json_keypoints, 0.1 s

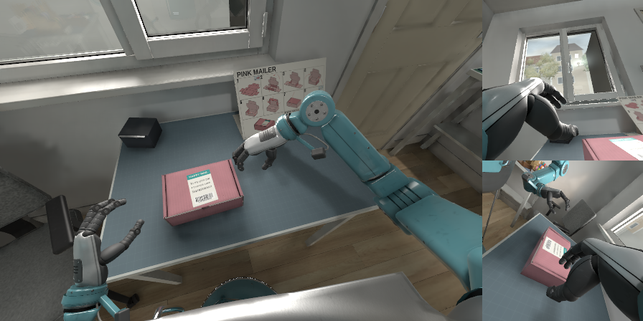R 453 -89 152, 1 12 -99, 8 99 12, 52, tips 15 13 124, 21 80 125, 4 80 125. L 353 225 162, 84 -44 -32, -50 -38 -78, 51, tips 15 -14 125, 21 -80 126, 4 -80 125. Base. Camera 170 -11 565, 60 -9 -80, -15 -99 0
{"right": {"points": [451.0, -103.3, 271.2, 449.7, -124.5, 147.7, 455.4, -53.2, 156.4], "thumb": [15.2, 13.2, 124.4], "index": [20.8, 80.0, 125.2], "middle": [4.2, 80.5, 125.1]}, "left": {"points": [252.2, 278.4, 200.7, 334.9, 211.9, 134.5, 370.4, 238.6, 190.0], "thumb": [15.0, -14.1, 124.7], "index": [21.3, -79.8, 125.6], "middle": [3.7, -80.4, 125.3]}, "base": [0.0, 0.0, 0.000]}

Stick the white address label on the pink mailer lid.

{"right": {"points": [458.2, -133.5, 275.0, 456.5, -152.5, 151.1, 464.6, -81.7, 161.1], "thumb": [15.2, 13.1, 124.4], "index": [20.8, 80.1, 125.2]}, "left": {"points": [252.1, 278.3, 200.7, 334.9, 211.8, 134.3, 370.4, 238.7, 189.9], "thumb": [15.2, -13.8, 124.7], "index": [21.2, -80.0, 125.6], "middle": [3.7, -80.4, 125.2]}, "base": [0.1, 0.2, 0.000]}
